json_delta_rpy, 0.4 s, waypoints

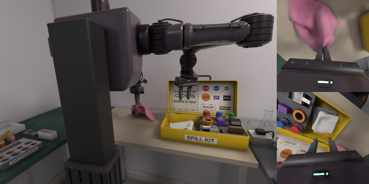R 339 -322 221, 13 7 -99, -45 89 1, 36. L 464 -4 142, 0 0 -100, -62 -79 0, 4. Base. Camera -511 -298 450, 94 27 -22, 27 -96 -5

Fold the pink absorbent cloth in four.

{"right": {"position": {"x": -7.0, "y": 45.4, "z": 5.9}, "rotation": {"roll": 3.5, "pitch": -4.6, "yaw": 13.1}}, "left": {"position": {"x": -19.0, "y": 23.5, "z": 48.2}, "rotation": {"roll": 0.0, "pitch": 0.4, "yaw": -8.9}, "grip": 0.00}, "base": {"forward": -0.4, "left": 0.7, "turn_left": 0.0}}
